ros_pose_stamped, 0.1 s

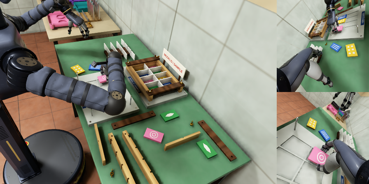R 473 -71 53, -1 0 -100, 18 98 0, 48, tips 15 14 124, 24 78 125, 6 78 125, -10 43 56, -22 42 51. L 460 270 173, 0 0 -100, -58 82 0, 96, tips 15 12 123, 21 -106 124, 4 -106 125, -13 -107 122, -28 -104 102. Base. Camera 37 -884 801, 48 55 -68, 80 -59 9
right_pose: {position: {x: 0.4734, y: -0.0712, z: 0.0530}, orientation: {x: -0.092, y: -0.996, z: 0.000, w: 0.003}}
right_gripper: {position: 0.0484}
right_thumb: {thumb_x: 0.0153, thumb_y: 0.0142, thumb_z: 0.1244}
right_index: {index_x: 0.0242, index_y: 0.0775, index_z: 0.1254}
right_middle: {middle_x: 0.0064, middle_y: 0.0777, middle_z: 0.1251}
right_ring: {ring_x: -0.0104, ring_y: 0.0428, ring_z: 0.0559}
right_little: {little_x: -0.0218, little_y: 0.0420, little_z: 0.0511}
left_pose: {position: {x: 0.4600, y: 0.2697, z: 0.1733}, orientation: {x: -0.302, y: 0.953, z: -0.002, w: 0.002}}
left_gripper: {position: 0.0960}
left_thumb: {thumb_x: 0.0150, thumb_y: 0.0120, thumb_z: 0.1231}
left_index: {index_x: 0.0211, index_y: -0.1057, index_z: 0.1242}
left_middle: {middle_x: 0.0040, middle_y: -0.1062, middle_z: 0.1253}
left_ring: {ring_x: -0.0125, ring_y: -0.1069, ring_z: 0.1215}
left_little: {little_x: -0.0281, little_y: -0.1044, little_z: 0.1022}
base: {forward: 0.0000, left: 0.0000, turn_left: 0.000}

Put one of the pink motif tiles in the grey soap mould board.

right_pose: {position: {x: 0.4725, y: -0.0707, z: 0.0478}, orientation: {x: -0.092, y: -0.996, z: -0.003, w: 0.003}}
right_gripper: {position: 0.0332}
right_thumb: {thumb_x: 0.0173, thumb_y: 0.0391, thumb_z: 0.1194}
right_index: {index_x: 0.0230, index_y: 0.0650, index_z: 0.1234}
right_middle: {middle_x: 0.0063, middle_y: 0.0662, middle_z: 0.1222}
right_ring: {ring_x: -0.0106, ring_y: 0.0432, ring_z: 0.0556}
right_little: {little_x: -0.0214, little_y: 0.0420, little_z: 0.0513}
left_pose: {position: {x: 0.4600, y: 0.2696, z: 0.1734}, orientation: {x: -0.302, y: 0.953, z: -0.001, w: 0.002}}
